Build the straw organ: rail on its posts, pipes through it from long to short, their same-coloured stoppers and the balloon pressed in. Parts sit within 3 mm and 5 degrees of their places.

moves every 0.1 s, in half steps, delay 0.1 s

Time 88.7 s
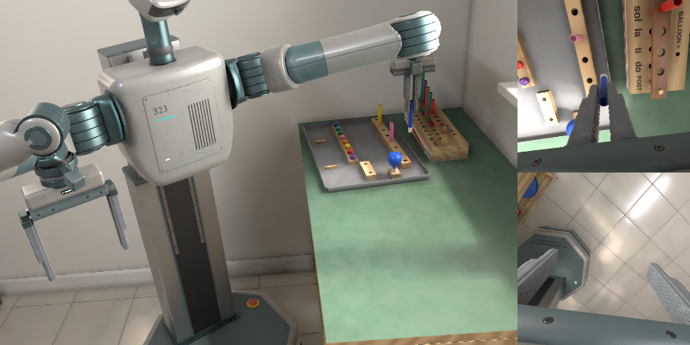C528 R405639440500600500415500448128e324595437 L611663640499600500600501503012e586582562

L584442559500504497500
L577452555500504497500
L567466546500504497500
L554480536
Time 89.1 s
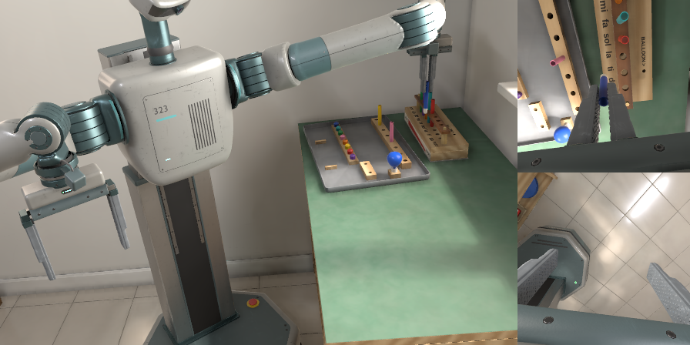C528 R405639440500600500415500448128e324595437 L625653649499600500600501500012e588580576

L539498528500502497500
L526512519
L515526511
L504532504
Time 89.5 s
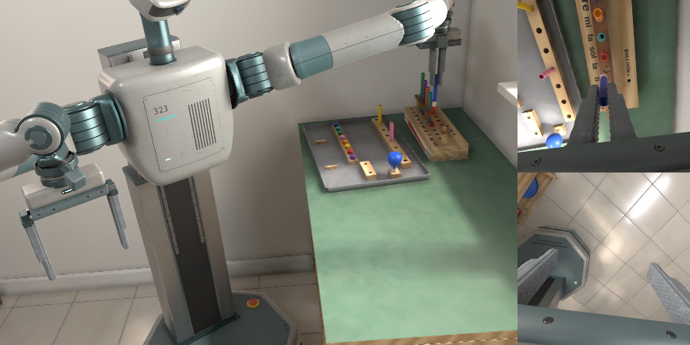C528 R406639440500600500415500448128e324595437 L632653654499600500600501498012e589582582

L499524501
hold
hold
hold
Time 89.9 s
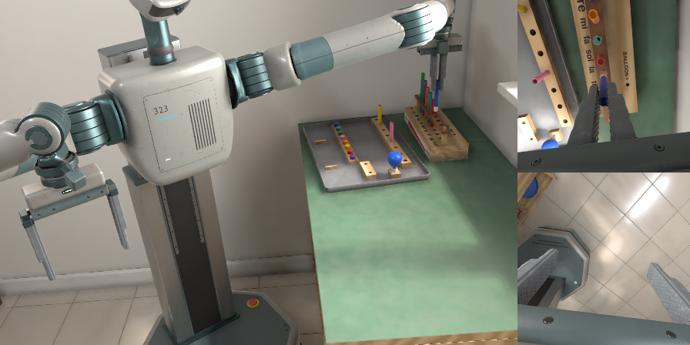C528 R406639440500600500415500448128e324595437 L633658654500600500600500498012e590584582

L497508500
L497520500
L499528501
L499530501
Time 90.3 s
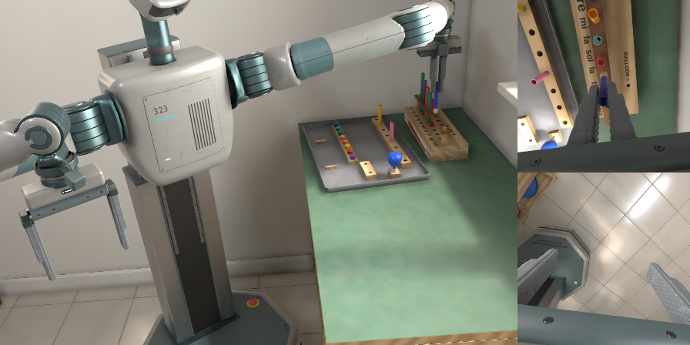C528 R405639440500600500415500448128e324595437 L633660654500600500600500498012e590585582

L499532501
L496538502
L497544500
L497550500
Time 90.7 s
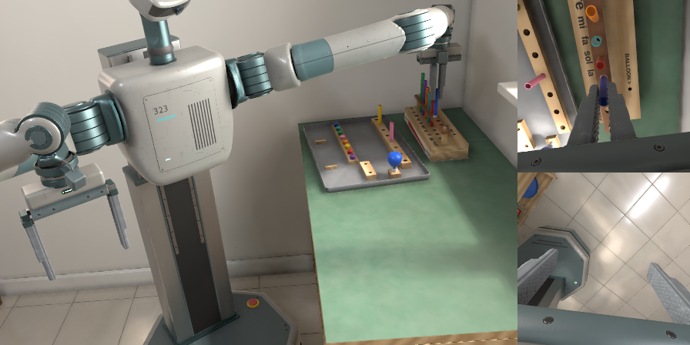C528 R405639440500600500415500448128e324595437 L633667654500600500600500498012e591588582

L497552500
L496554502
L497550503
L497544503
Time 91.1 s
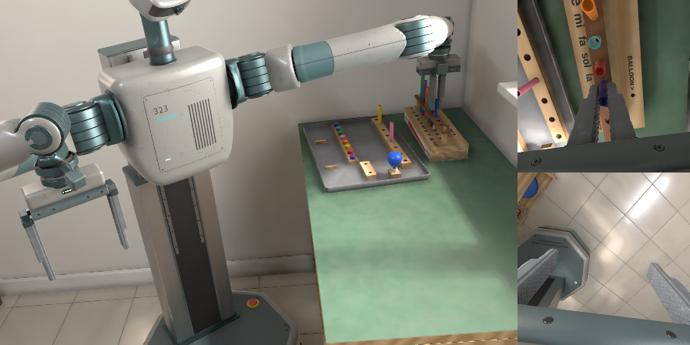C528 R406639440500600500415500448128e324595437 L633677654500600500600500498012e591592583

L497530500
hold
hold
hold
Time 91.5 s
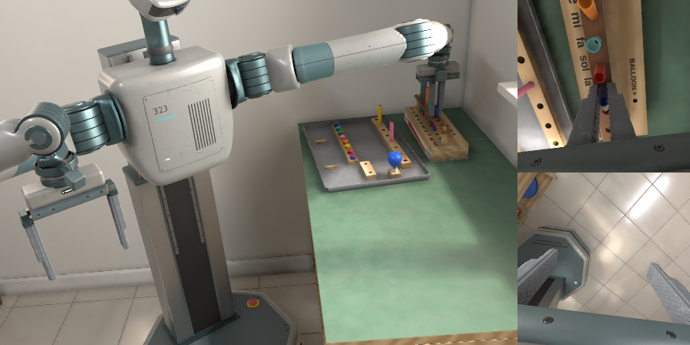C528 R405639440500600500415500448128e324595437 L633680654500600500600500498012e591593583

hold
L497500500499500501520
L497494500
L499478501
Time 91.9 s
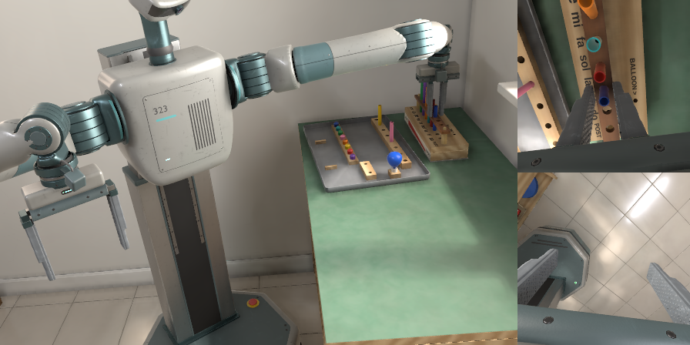C528 R406639440500600500415500448128e324595437 L633680654500600500600500498032e591594583

L497454503
L492428506
L482412513
L458418540500498500500
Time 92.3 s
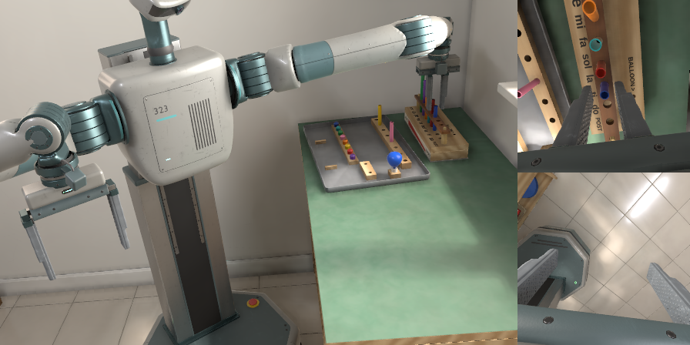C528 R406639440500600500415500448128e324595437 L632671655500600500600500498032e591589583

L432436568500496500500
L411462590500494500500
L403482598
L399498600500494500500e499502562
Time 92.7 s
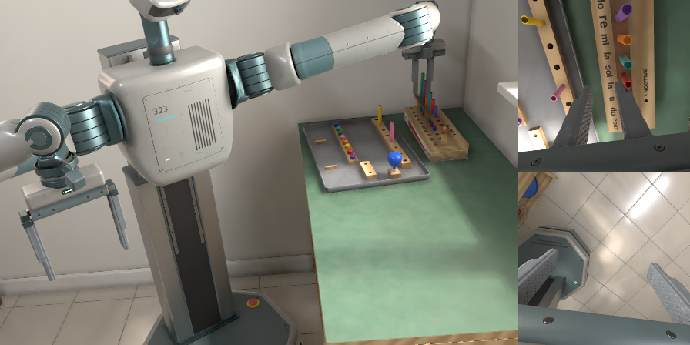C528 R405639440500600500415500448128e324595437 L619662668500600500600500501032e590584590

L400506598e500512568
L406514593500496500500
L414520584500496500500
L427526569
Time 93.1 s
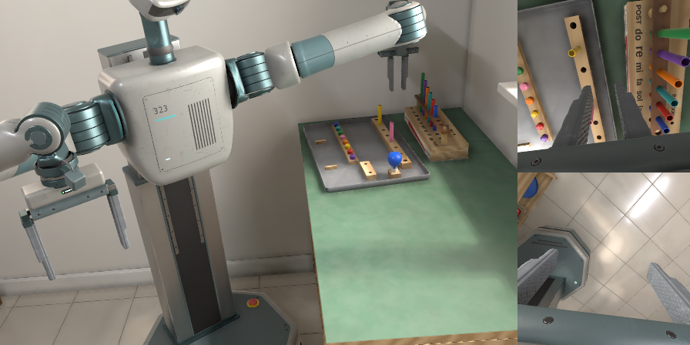C528 R405639440500600500415500448128e324595437 L603664684500600499600500503032e590586602

L441532557501496501500
L455540543
L469548531
L481550518500498500500
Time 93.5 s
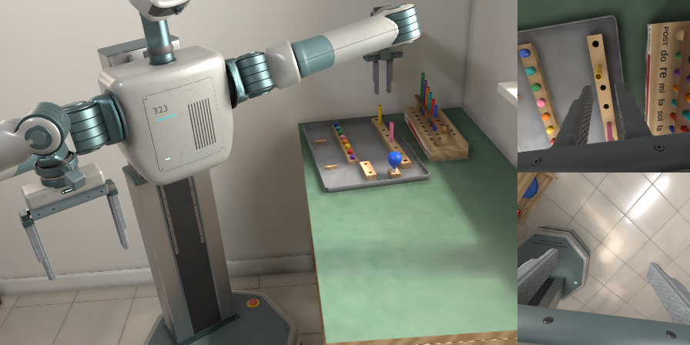C528 R405639440500600500415500448128e324595437 L595671692500600500600500505032e589589610

L490546507
L496530502
L497514500
hold
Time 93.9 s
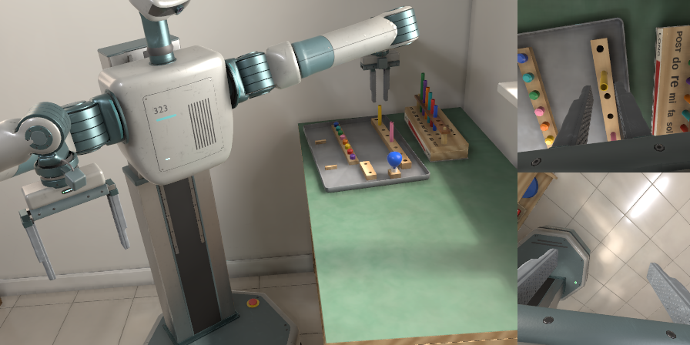C528 R406639440500600500415500448128e324595437 L594678693500600499600500506032e589591612

hold
hold
L497508500
L497520500
L497534500
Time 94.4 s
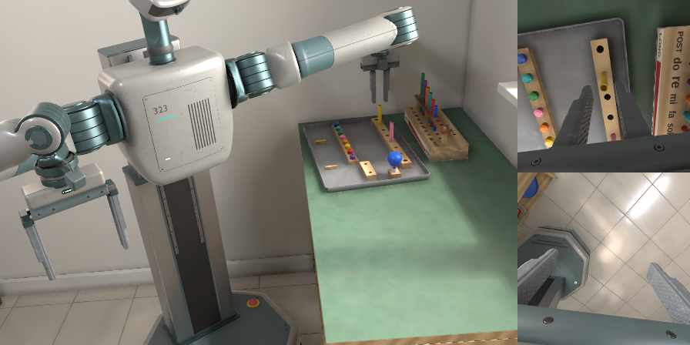C528 R406639440500600500415500448128e324595437 L594679693500600500600500506032e589591612

L499540501
L499540501
L497534500
L497520500
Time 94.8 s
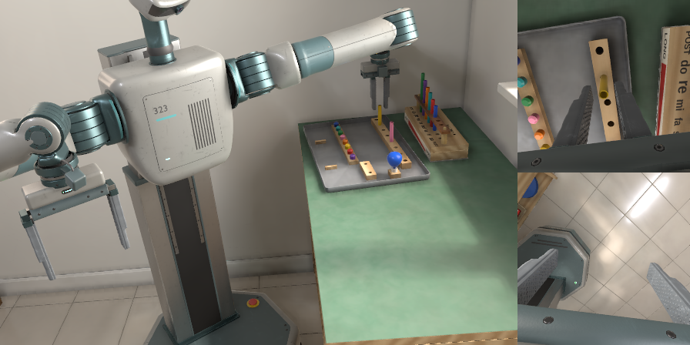C528 R406639440500600500415500448128e324595437 L594686693500600500600500506032e589592614

hold
hold
L497498500500500500468
hold
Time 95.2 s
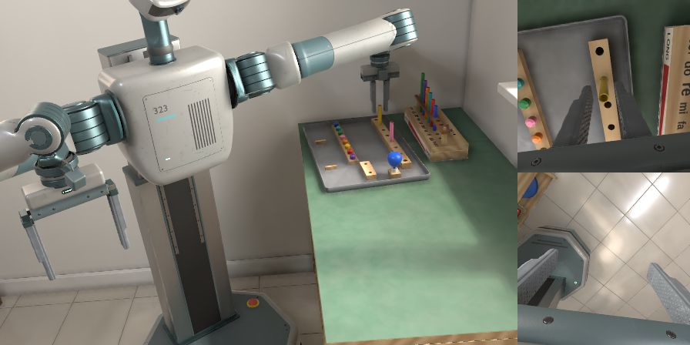C528 R406639440500600500415500448128e324595437 L594687693500600500600500506017e589593614

hold
hold
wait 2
L499482501
L499464501
